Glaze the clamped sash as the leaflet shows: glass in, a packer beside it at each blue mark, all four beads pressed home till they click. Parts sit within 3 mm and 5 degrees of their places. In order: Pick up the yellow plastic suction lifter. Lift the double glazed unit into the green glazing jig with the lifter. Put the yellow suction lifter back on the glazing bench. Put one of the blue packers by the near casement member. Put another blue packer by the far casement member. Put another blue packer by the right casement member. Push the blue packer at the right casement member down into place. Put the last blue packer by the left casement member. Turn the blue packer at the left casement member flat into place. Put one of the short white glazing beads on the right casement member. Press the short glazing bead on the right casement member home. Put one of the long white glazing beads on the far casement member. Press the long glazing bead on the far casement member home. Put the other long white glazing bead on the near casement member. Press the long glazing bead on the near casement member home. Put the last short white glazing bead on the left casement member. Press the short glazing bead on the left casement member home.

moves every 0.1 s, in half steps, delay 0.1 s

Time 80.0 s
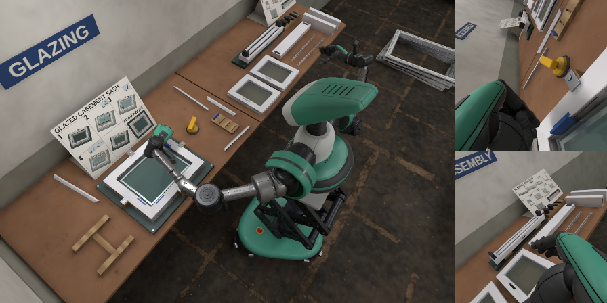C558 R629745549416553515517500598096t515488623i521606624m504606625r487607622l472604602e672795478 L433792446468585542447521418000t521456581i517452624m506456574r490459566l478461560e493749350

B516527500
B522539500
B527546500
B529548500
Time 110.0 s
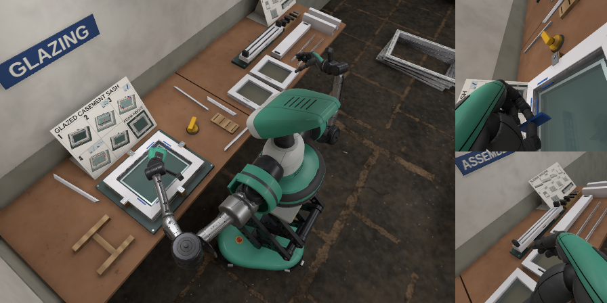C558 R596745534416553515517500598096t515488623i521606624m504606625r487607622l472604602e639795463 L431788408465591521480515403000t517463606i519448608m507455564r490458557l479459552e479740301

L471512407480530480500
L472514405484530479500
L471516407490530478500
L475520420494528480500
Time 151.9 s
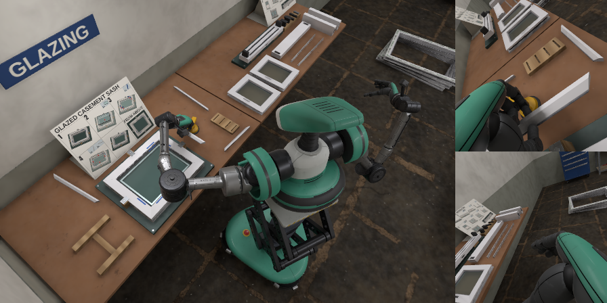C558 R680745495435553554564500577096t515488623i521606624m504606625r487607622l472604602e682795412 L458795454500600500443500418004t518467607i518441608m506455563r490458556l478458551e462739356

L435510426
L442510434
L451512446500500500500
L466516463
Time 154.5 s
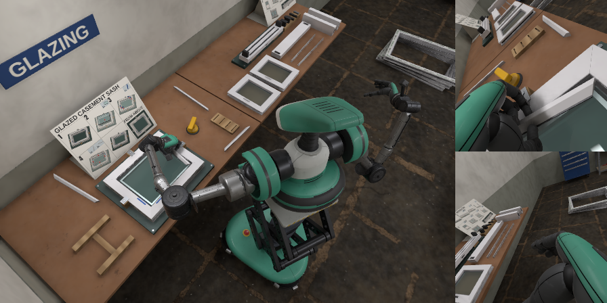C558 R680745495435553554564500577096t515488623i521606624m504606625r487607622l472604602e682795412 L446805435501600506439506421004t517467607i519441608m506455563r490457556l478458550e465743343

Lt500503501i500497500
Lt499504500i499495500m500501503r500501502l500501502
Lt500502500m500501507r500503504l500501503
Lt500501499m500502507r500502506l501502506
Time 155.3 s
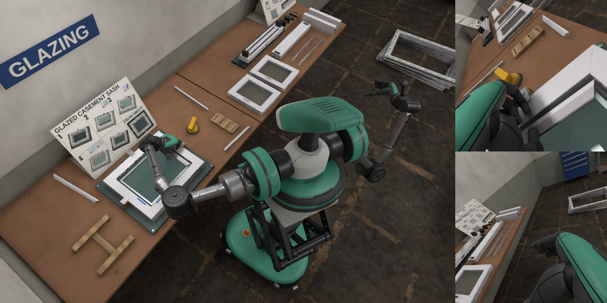C558 R680745495435553554564500577096t515488623i521606624m504606625r487607622l472604602e682795412 L446805435501600506439506421010t517471606i518435608m506457572r490460562l478460556e465743343

L502498500503496496500r500500502
L504498503509490487500r500500502l501500502
L504498503516490481500r500500502
L502498502525496478500
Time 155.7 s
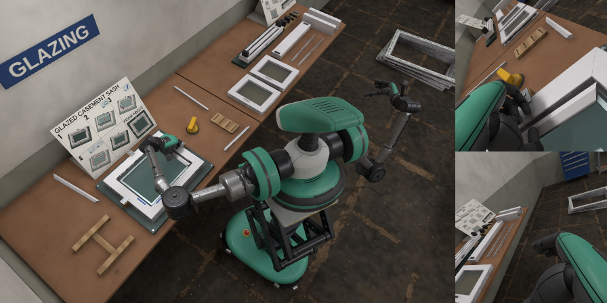C558 R680745495435553554564500577096t515488623i521606624m504606625r487607622l472604602e682795412 L446805435504599509442510419010t517471606i518435608m506457574r490460564l478460558e466743342

L502498502524500482500r500500501l500501501
L504502503
L507502505
L509502506
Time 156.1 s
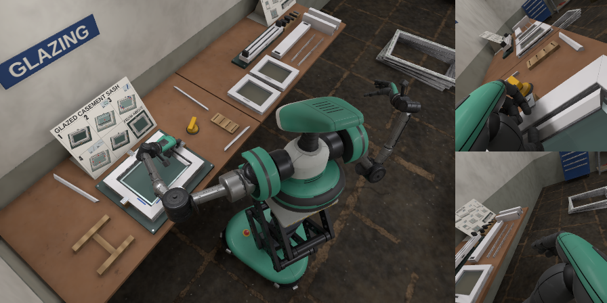C558 R680745495435553554564500577096t515488623i521606624m504606625r487607622l472604602e682795412 L447805436516596522445527421010t517471606i518435608m506457574r490460566l478461560e466743341

L507502505
L506504503
L503500505
L503494505
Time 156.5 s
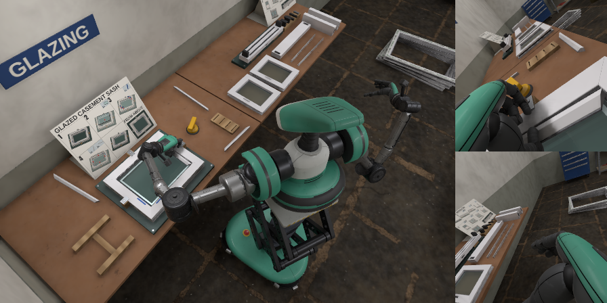C558 R680745495435553554564500577096t515488623i521606624m504606625r487607622l472604602e682795412 L449805437516596522445527421010t517471606i518435608m506457574r490460566l478461560e466743341

L504490509t501501501
L505488515
L505496515
L503506507
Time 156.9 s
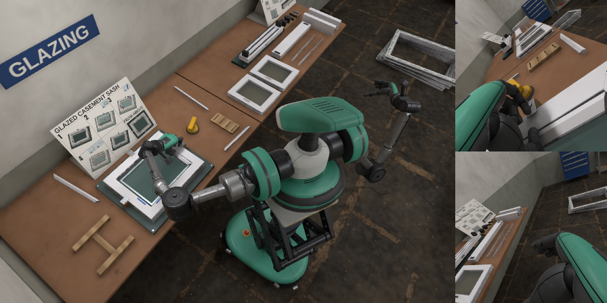C558 R680745495435553554564500577096t515488623i521606624m504606625r487607622l472604602e682795412 L449803439516596522445527421011t518472606i518435608m506457574r490460566l478461560e466743342

L500516500
L500518500
L502522500
L502528500
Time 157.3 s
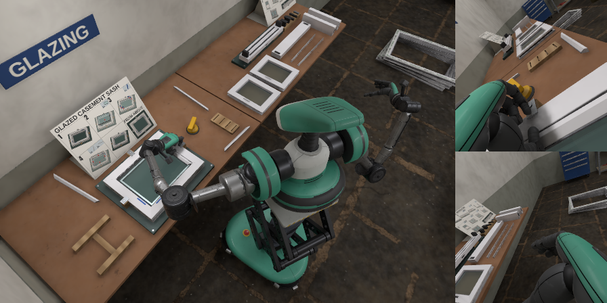C558 R680745494435553554564500577096t515488623i521606624m504606625r487607622l472604602e682795412 L450805440515596523445527421010t518471605i518435608m506457574r490460566l478461560e465743343

L502528500500500498500
hold
Lt500504505
L504526503t500504506
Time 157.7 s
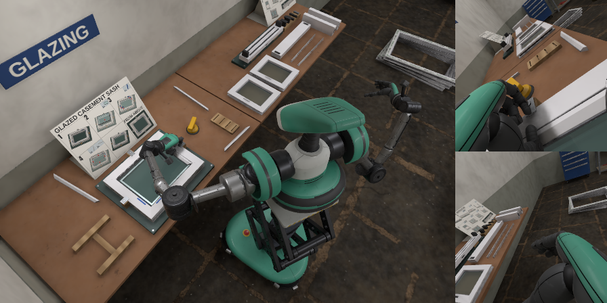C558 R681745494435553554564500577096t515488623i521606624m504606625r487607622l472604602e682795412 L449805440515596523446527421008t517468602i518435608m506457574r490460566l478461560e465743343

Lt500505507
L504512503t500507507i500499499
L504490503t500508508
L502470502500500498500t501508507i500499500
L500452500
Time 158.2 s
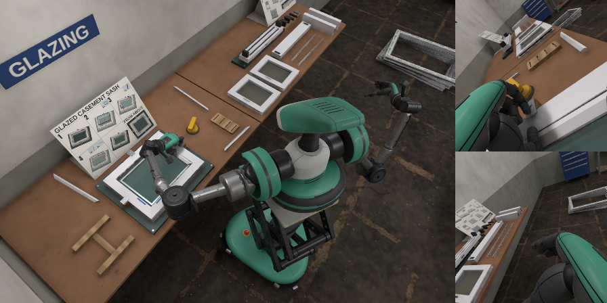C558 R681745494435553555564500577096t515488623i521606624m504606625r487607622l472604602e682795412 L450804440515596522445527421011t517471607i518434607m506457574r490460566l478461560e465743343

L500452498t500499498
L500474498t500496496
hold
hold
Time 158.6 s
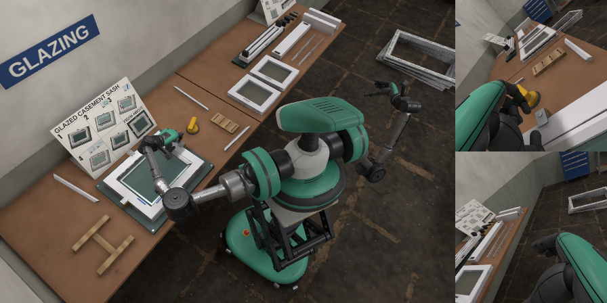C558 R681745494435553555564500577096t515488623i521606624m504606625r487607622l472604602e682795412 L450796440515596523446527421014t517474608i518434608m506457574r490460566l478461560e466743341

L500500500
B500502499
B500508499
B500516500
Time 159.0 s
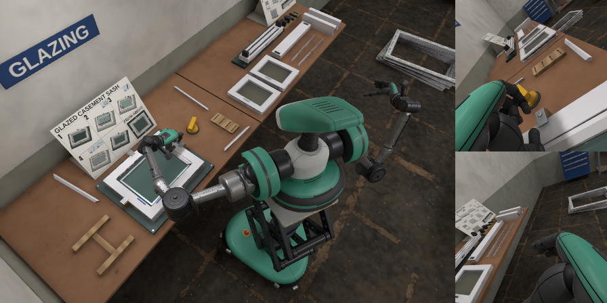C558 R680745495435553554564500577096t515488623i521606624m504606625r487607622l472604602e682795412 L450796440516596523446527421013t518473607i518434608m506457574r490460566l478461560e466743341

B499525501
B499533500
B499540500
B499546500
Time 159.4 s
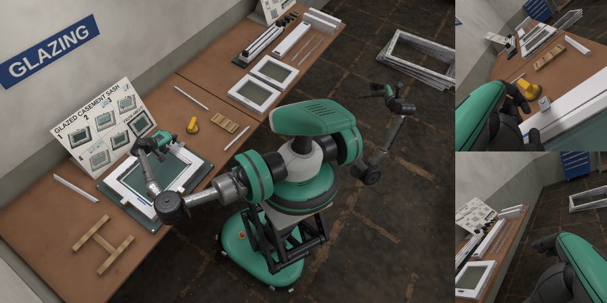C558 R672745490435553554564500577096t515488623i521606624m504606625r487607622l472604602e673795407 L441796436515596522446527421013t518473607i518434608m506457574r490460566l478461560e457743337

B499551500
B499554500
B498557500
B498558500
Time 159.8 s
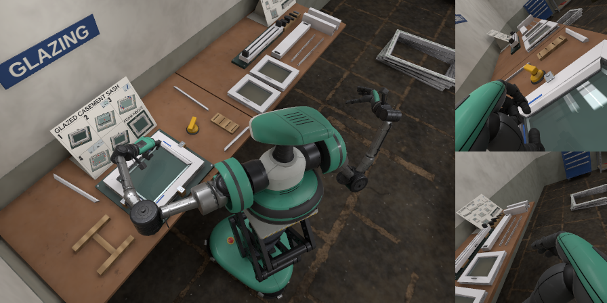C558 R653745481435553554564500577096t515488623i521606624m504606625r487607622l472604602e655795398 L423796426516596523446527421013t518473607i518434608m506457574r490460566l478461560e439742327

B499558500
B499556500
B499553500
B499548500
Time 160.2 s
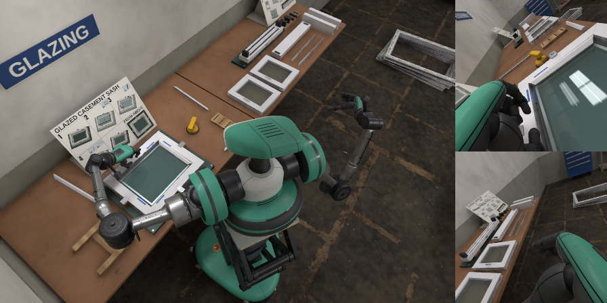C558 R631745469435553555564500577096t515488623i521606624m504606625r487607622l472604602e633795387 L401796415516596523446528421013t518473607i518434608m506457574r490460566l478461560e417742316

B499542500
B499535500
B499528500
B499520500
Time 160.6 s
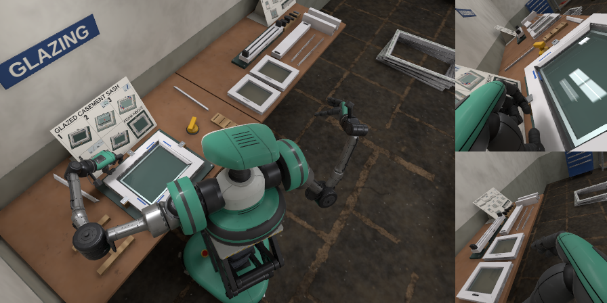C558 R615745461435553555564500577096t515488623i521606624m504606625r487607622l472604602e617795378 L384797407516596523446528421013t518473607i518434608m506457574r490460566l478461560e401743308

B499511500
hold
hold
hold
